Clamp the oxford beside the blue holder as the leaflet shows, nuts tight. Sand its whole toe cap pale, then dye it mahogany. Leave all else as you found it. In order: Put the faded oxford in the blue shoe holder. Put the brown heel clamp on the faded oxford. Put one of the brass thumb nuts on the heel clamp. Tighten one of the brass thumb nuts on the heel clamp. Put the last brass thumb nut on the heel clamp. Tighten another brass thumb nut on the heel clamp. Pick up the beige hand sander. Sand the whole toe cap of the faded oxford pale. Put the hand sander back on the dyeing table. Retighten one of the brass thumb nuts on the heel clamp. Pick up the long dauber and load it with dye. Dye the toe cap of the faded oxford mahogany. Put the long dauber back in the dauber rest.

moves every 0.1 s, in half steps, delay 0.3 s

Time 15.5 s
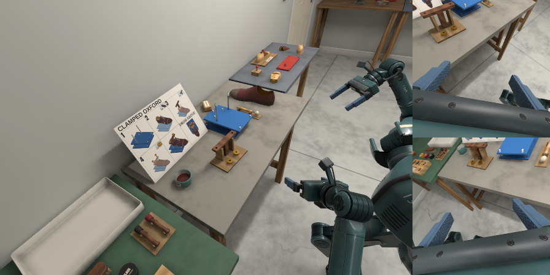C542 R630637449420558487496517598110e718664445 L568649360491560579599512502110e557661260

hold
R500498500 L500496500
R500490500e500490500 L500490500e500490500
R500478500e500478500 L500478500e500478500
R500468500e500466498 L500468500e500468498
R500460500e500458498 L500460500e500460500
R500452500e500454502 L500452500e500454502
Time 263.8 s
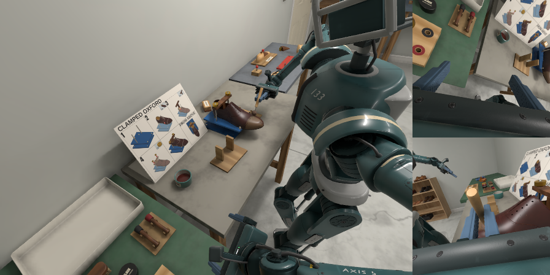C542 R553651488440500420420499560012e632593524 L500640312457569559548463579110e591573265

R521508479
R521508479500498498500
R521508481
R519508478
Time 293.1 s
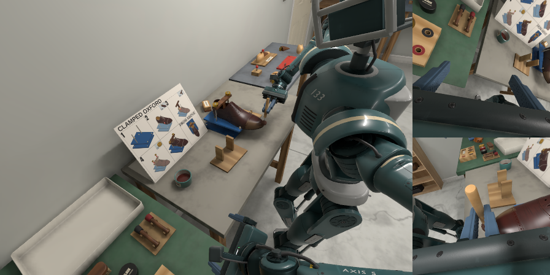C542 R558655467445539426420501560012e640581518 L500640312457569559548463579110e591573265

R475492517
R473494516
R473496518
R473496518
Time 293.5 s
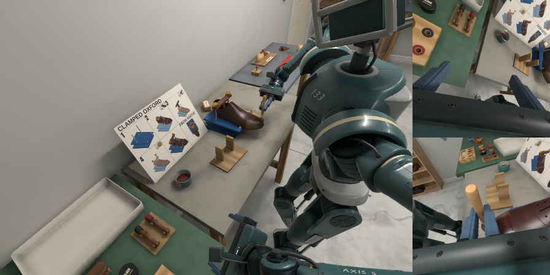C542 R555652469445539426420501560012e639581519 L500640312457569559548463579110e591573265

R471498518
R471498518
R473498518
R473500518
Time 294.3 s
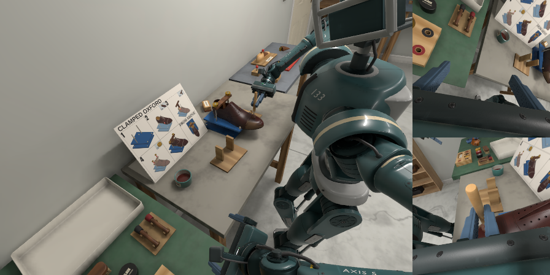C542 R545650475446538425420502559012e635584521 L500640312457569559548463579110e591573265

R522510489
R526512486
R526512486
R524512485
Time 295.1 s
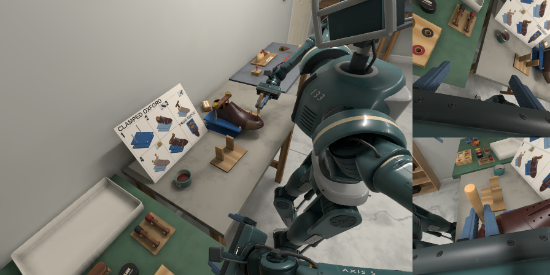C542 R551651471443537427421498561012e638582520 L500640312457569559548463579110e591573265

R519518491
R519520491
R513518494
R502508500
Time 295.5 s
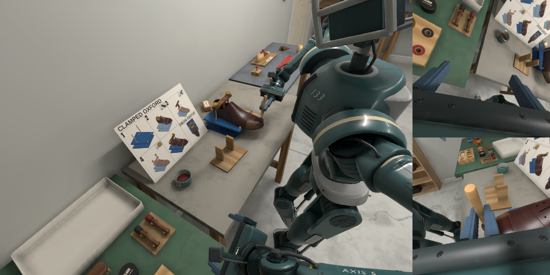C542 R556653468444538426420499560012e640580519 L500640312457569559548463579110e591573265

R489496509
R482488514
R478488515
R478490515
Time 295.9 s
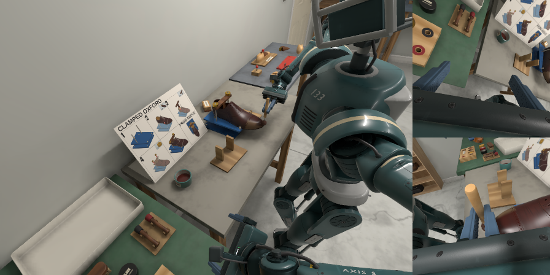C542 R558655467445538426420501560012e640581519 L500640312457569559548463579110e591573265

R475492517
R473494518
R471496518
R471498518
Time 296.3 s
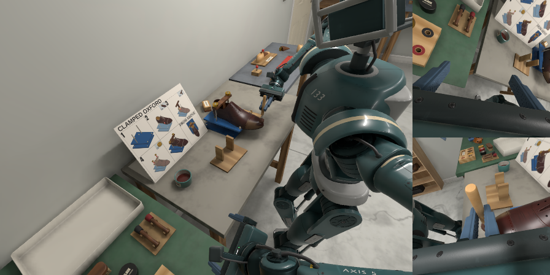C542 R555652469445539426420501560012e639580519 L500640312457569559548463579110e591573265

R471498520
R471498520
R473498518
R473498518
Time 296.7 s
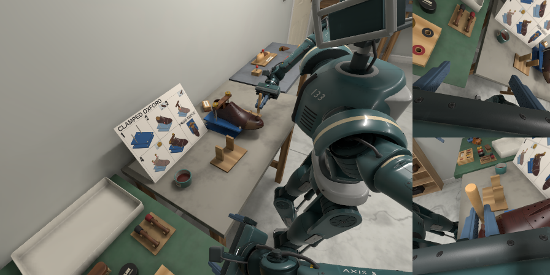C542 R550651472445539426420501560012e637582520 L500640312457569559548463579110e591573265

R473498516
R480500513
hold
hold
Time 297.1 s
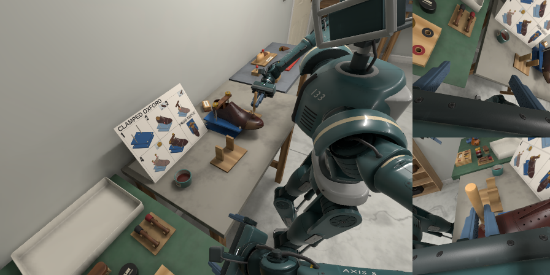C542 R545650475445538426420501560012e635584521 L500640312457569559548463579110e591573265

hold
R493498505
R494492501504502501500
R485492494504500488500
R476494483504498472500
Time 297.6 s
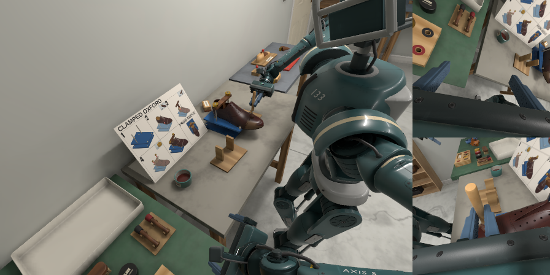C542 R544650475445538426420501560012e634584522 L500640312457569559548463579110e591573265

R471500478505500466500
R471504478507502465500
R471508478507502465500
R471512478507502465500
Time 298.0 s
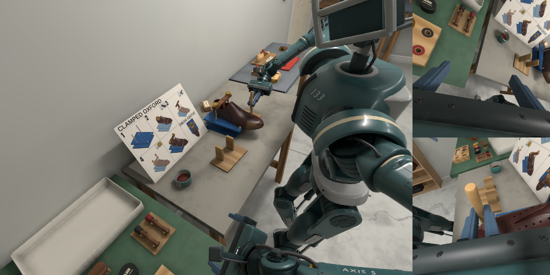C542 R541649474449545427420507560012e632584523 L500640312457569559548463579110e591573265

R472518482509504467500
R476524486510506469500
R485520494507504479500
R496510499
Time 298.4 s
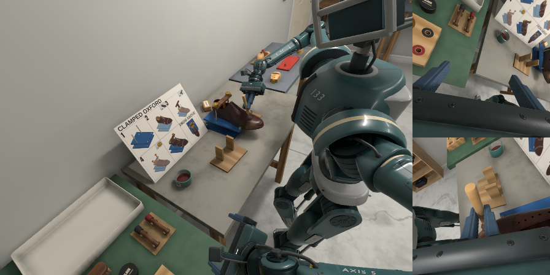C542 R534651468464563431426526562012e620594527 L500640312457569559548463579110e591573265

R504506503
R508504499
R513506496
R517506494
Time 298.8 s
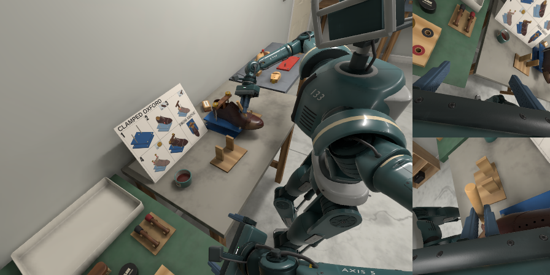C542 R531654467471569434431532564012e616600527 L500640312458569559548463579110e591573265

R519506495
R521506495
R521506495
R519508495
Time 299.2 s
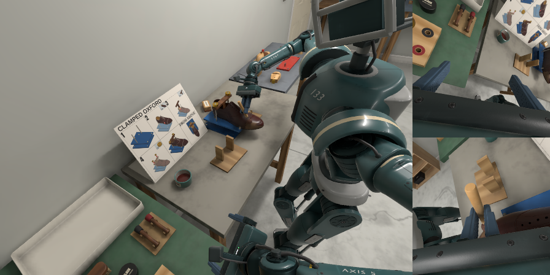C542 R533654466470569434431532565012e618598527 L500640312457569559548463579110e591573265

R506504499
R493502505
R485500508
R481498509
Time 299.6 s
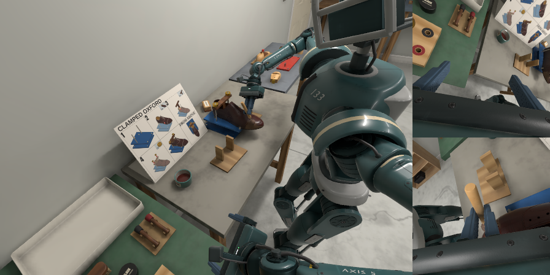C542 R536655465471569434431532565012e620595527 L500640312457569559548463579110e591573265

R482498510
R482498510
R482500510
R487500508
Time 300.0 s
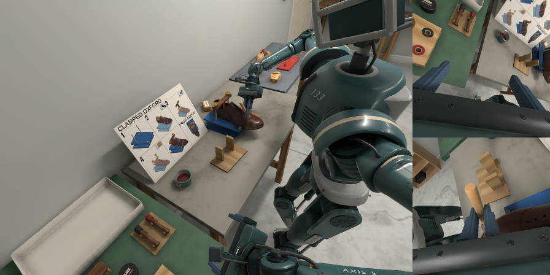C542 R534655466471569434431533564012e618598527 L500640312457569559548463579110e591573265

R495500503
R506502497
R515504494
R519504493
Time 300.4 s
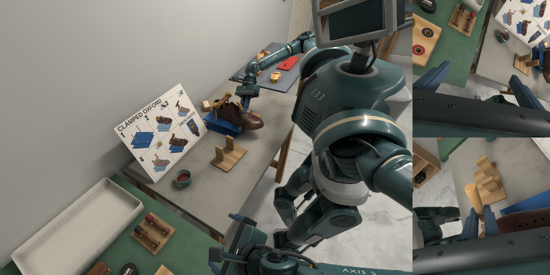C542 R531654467472569434431533564012e616600527 L500640312457569559548463579110e591573265

R519506493
R519506493
R521506495
R519506495
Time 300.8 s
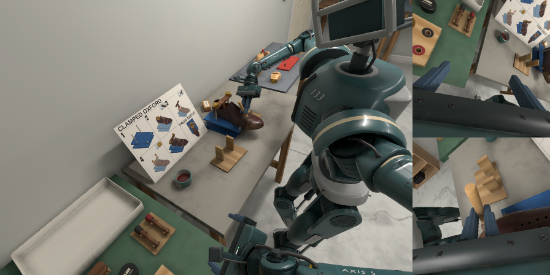C542 R533654466470569434431532565012e618597527 L500640312457569559548463579110e591573265

R506504499
R493502505
R487500508
R482500510
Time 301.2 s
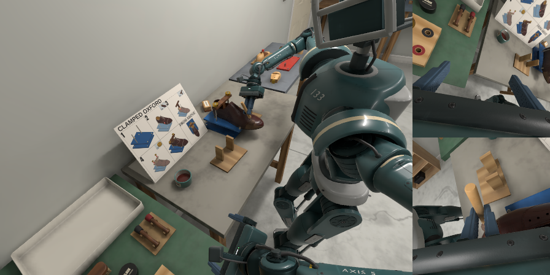C542 R536655465470569434431532565012e620595527 L500640312457569559548463579110e591573265

R482500510
R480500511
R480500511
R484500510
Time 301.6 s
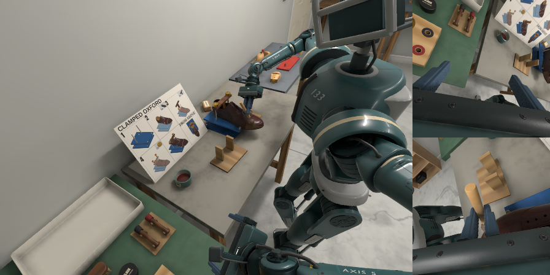C542 R534655466472569433431534564012e618598527 L500640312457569559548463579110e591573265

R489500509
hold
hold
hold
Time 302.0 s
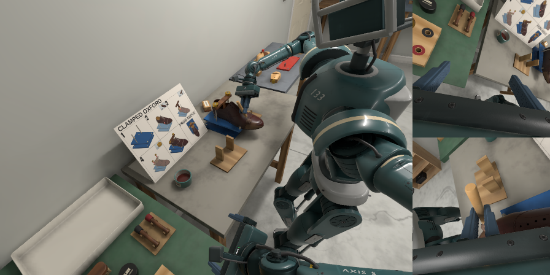C542 R531654467472569433431534564012e616600527 L500640312457569559548463579110e591573265

R506504501504500501500
R512508500
R512508500504498499500
hold
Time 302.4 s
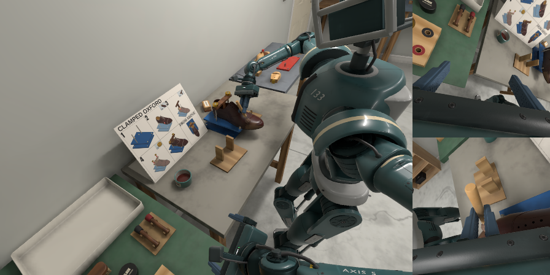C542 R530654467471569434431533564012e616600527 L500640312457569559548463579110e591573265

hold
hold
hold
hold
hold
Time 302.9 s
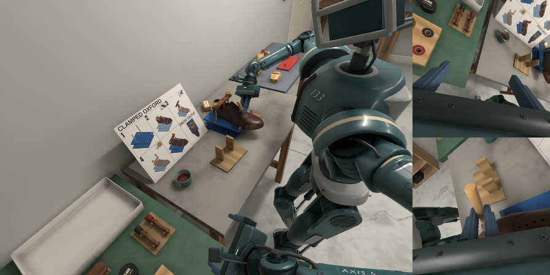C542 R531654467470569435430531565012e617599527 L500640312457569559548463579110e591573265

Re502510498 Le500500500
hold
Re502512498
Re504516499 Le502504498
Re505522497
R508508503501500496500e508522497
